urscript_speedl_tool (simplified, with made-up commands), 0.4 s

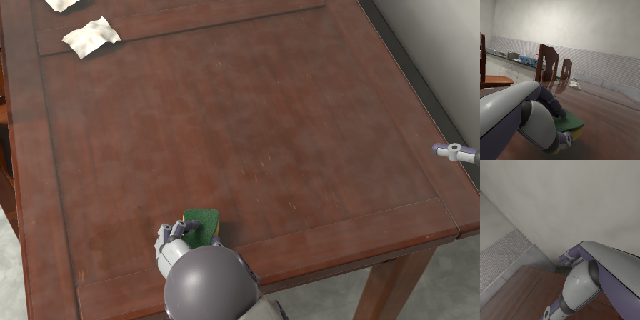R 357 707 602, -59 31 74, 79 4 61, 106, tips 16 -12 136, 28 115 137, 5 116 138, -18 116 134. L -46 961 571, 22 54 81, 86 29 -42, 34, tips 18 -23 137, 24 -69 138, 6 -79 139, -14 -78 134. Camera 1760, 2 79 61, 100 -2 0

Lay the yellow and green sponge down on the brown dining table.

right: speedl(in_tool([0.000, 0.000, 0.000, 0.00, 0.00, 0.00]), a=5)
right: rq_move(0)
right: set_thumb([0.000, 0.000, 0.000])
right: set_index([0.000, 0.000, 0.000])
right: set_middle([0.000, 0.000, 0.000])
right: set_ring([0.000, 0.000, 0.000])
left: speedl(in_tool([0.000, -0.001, -0.001, 0.01, 0.00, 0.01]), a=5)
left: rq_move(163)
left: set_thumb([-0.002, 0.031, 0.007])
left: set_index([0.002, -0.034, 0.007])
left: set_middle([0.000, -0.032, 0.007])
left: set_ring([-0.003, -0.028, 0.003])
